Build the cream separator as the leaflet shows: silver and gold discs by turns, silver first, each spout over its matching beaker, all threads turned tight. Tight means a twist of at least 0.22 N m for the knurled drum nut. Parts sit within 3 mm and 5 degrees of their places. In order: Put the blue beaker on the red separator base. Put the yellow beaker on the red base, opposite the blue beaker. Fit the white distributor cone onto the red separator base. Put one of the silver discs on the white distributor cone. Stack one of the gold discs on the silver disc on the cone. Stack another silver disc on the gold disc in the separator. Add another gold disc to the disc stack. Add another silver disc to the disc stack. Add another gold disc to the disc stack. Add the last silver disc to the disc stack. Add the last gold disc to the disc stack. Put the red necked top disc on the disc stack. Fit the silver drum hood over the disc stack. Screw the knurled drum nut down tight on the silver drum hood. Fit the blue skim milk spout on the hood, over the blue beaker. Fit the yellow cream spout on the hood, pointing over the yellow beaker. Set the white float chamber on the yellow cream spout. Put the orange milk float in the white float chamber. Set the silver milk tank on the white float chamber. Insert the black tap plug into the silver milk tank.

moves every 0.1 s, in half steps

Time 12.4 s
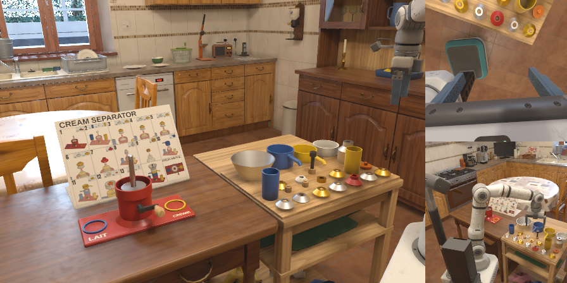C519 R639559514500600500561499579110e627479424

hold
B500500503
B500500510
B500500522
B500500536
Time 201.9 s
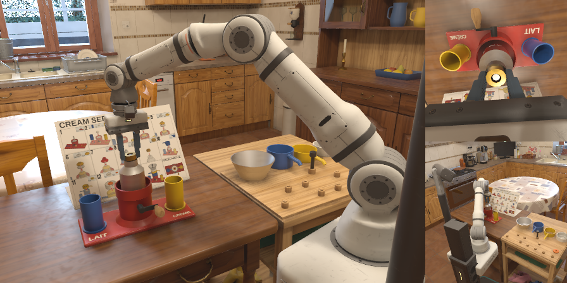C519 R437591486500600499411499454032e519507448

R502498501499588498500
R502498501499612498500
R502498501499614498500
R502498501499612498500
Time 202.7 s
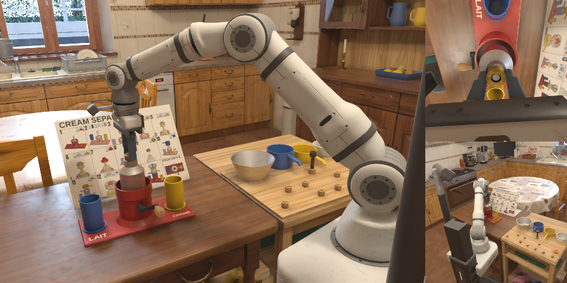C519 R437591486499600500446499584032e520506448

R501498502498612499500
R501498502498612499500
R501498502498614499500
R501498502498614499500
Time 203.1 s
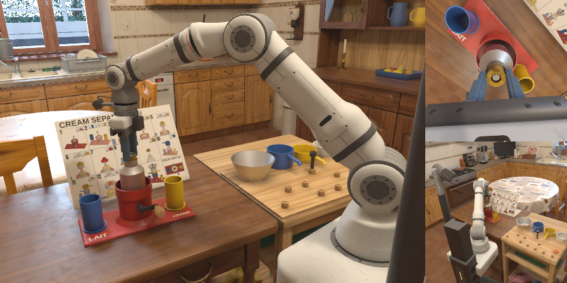C519 R437591485499600500522500598032e520506448

R501498502498612499500
R501498502498612499500
R501498502500612500500
R501498502500612500500
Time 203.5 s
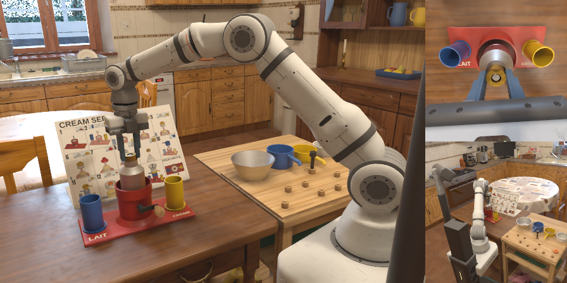C519 R437591485499600500590501544032e520506448

R501498502500612500500
R501498504499614498500
R501498504499614498500
R501498504499610498500
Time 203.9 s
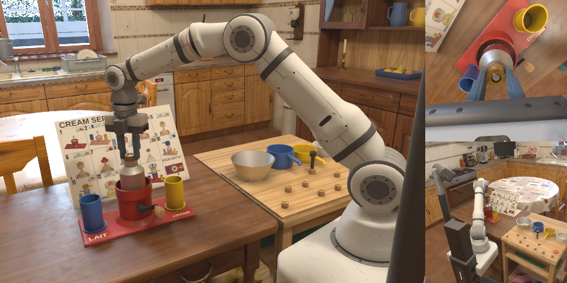C519 R437591485499600500594501467032e520507448

R501498504499606498500
R503498503499596498500
R503498503499584498500
R503498503499568498500
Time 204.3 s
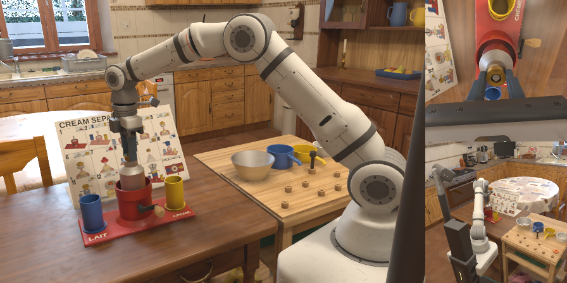C519 R437591485499600500556501417032e520506448

R503498503499552498500
R502498501499530498500
hold
R501498502500506500500
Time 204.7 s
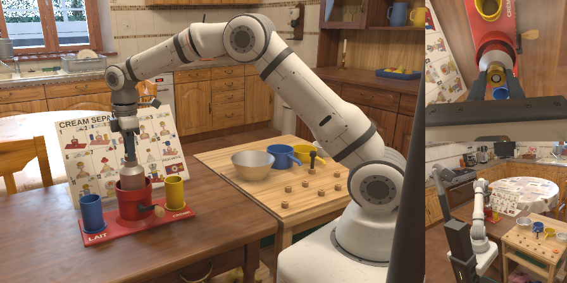C519 R437591486499600500541500409032e520507448

hold
R501498502500504500510
hold
hold
hold
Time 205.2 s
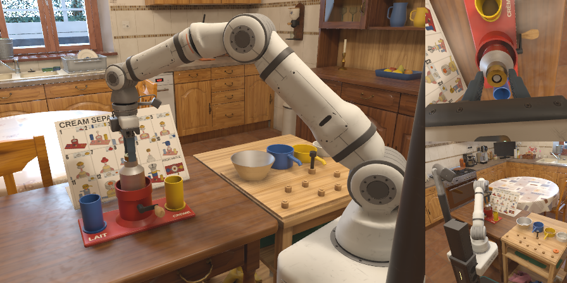C519 R437591486499600500541500409042e520507448

R502496499
R507478504500500500500
R519460515500496500500
R546472539500486500500
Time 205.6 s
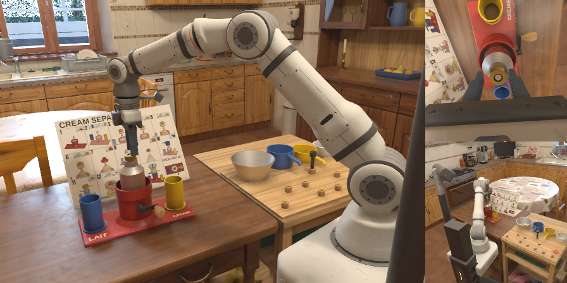C519 R440586488499600500542500409042e521505448

R573500558500476500500
R587520573500470500500
R590524574500470500477
R587524573500470500500
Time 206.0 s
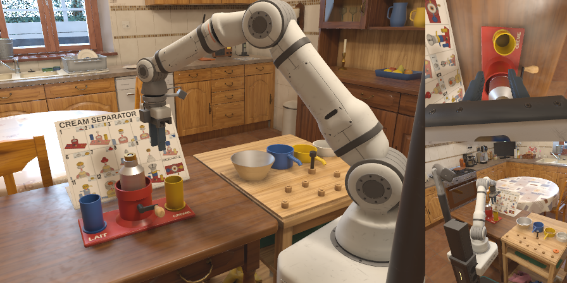C519 R455589501499600500558500418041e530500453

R587524573500470500500
R589524572500472500500
R589524572500472500500
R589524572500470500500
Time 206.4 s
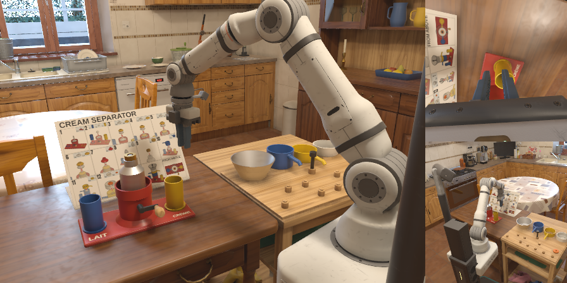C519 R476594517499600499575500434019e538498459

R587522573501470498500
R587522573502470499500
R587524573500470500500
R589524572500472500500
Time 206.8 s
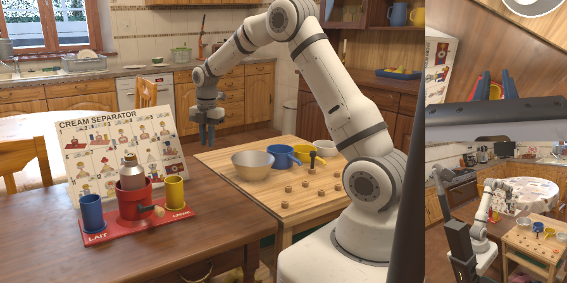C519 R494599532499600499587500451019e545498466

R587524573500472500500
R587524571502470499500
R587524573502470499500
R587524573500470500500
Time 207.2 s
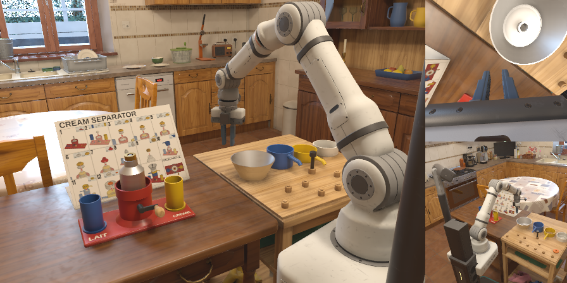C519 R510604545499600499595501468019e552501475

R588524575500470500500
R587524573499470498500
R587524573502472499500
R587524573502472499500
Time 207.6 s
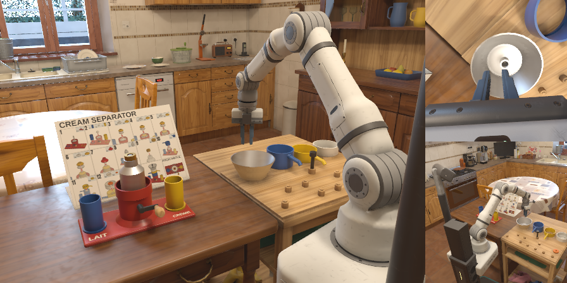C519 R531610562499600499600501491019e558506484

R589524572502472499500
R584522568500472500500
R573522560500474500500
R552526545502482499500
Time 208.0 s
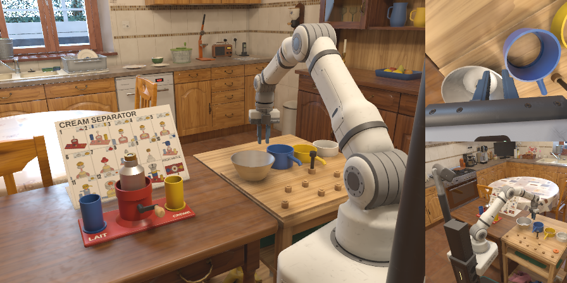C519 R547614576499600499599501510019e566513494

R530528527502490499500
R513520509
hold
hold
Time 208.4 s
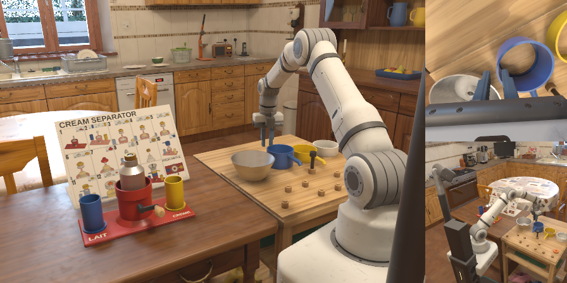C519 R550618578500600500599500513019e567517497

hold
R502520499
R506538498499500498500
R505542496
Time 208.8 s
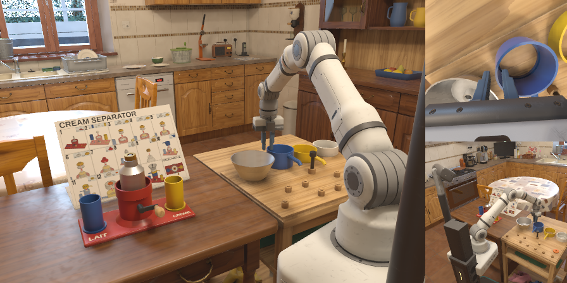C519 R550623578501600499599500513019e567518498

R502530499
R501516498
hold
hold
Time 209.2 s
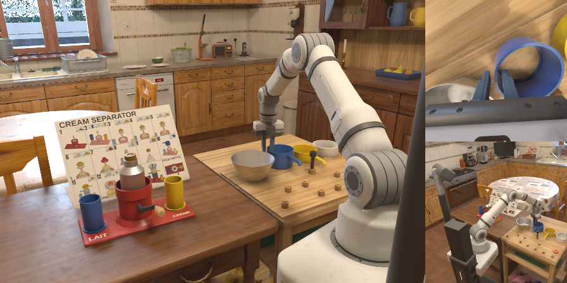C519 R551626578501600499599500513019e567520499

R500498500500500500481
hold
hold
hold
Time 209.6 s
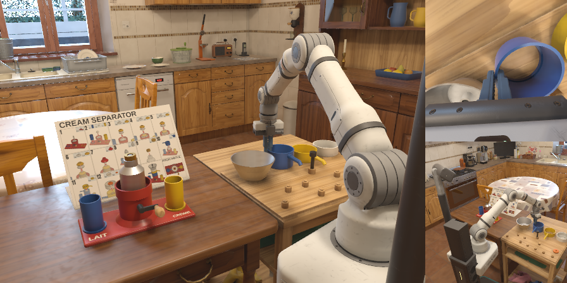C519 R551626578501600499599500513005e567520499

hold
hold
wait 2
R500472500
R497442497
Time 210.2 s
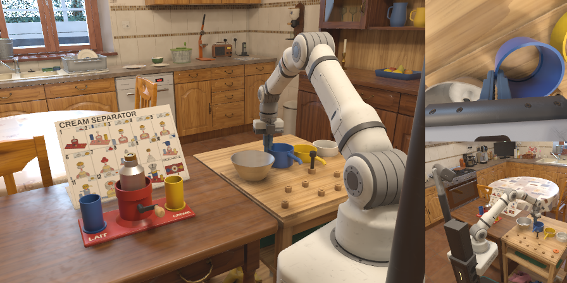C519 R550623578500600499599500513004e567519499

R487408491502504499500
R477396484502508499500
R464394475500514500500
R451402466498520501500
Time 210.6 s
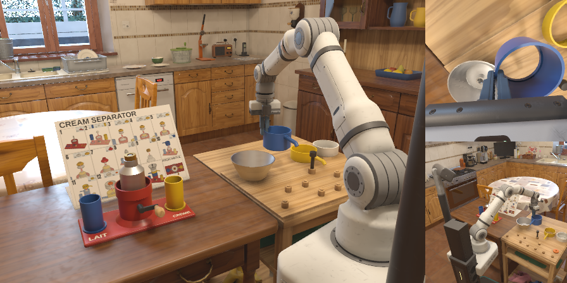C519 R545602574500600500600500505004e566510491

R438412457500526500500
R429422449500528500500
R422434443499530498500
R417444440499532498500
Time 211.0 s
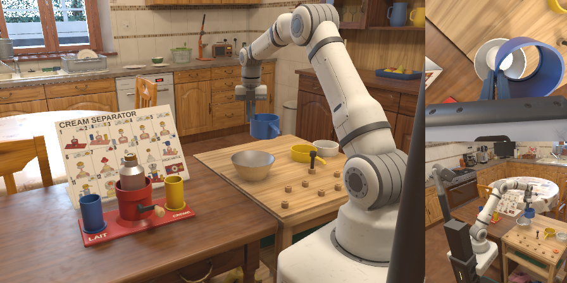C519 R530587563501600500599499484004e562502481

R412456440500536500500
R411462436500536500500
R411468436498536501500
R409472434498536501500
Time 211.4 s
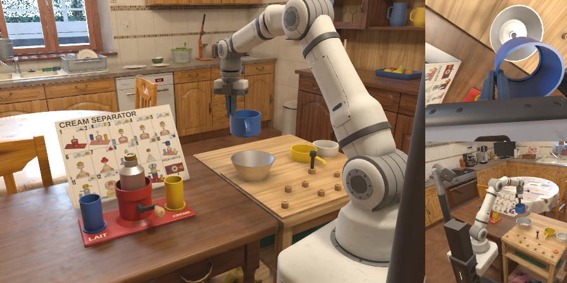C519 R511580550500600500591499459004e555498472

R407478435500538500500
R406482433500538500500
R406484433500538500500
R407486435500538500500
